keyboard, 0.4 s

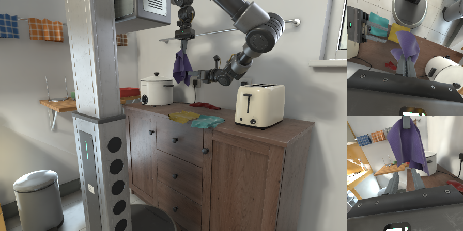R 106 30 1154, -72 -6 69, 69 0 72, 34. L 57 -90 1242, -9 99 -11, -78 0 63, 2. Base. Camera 1080, 0 23 97, 100 1 0

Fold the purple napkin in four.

R> a17 r10 s9 i1 e8 j1 z3 L> z3
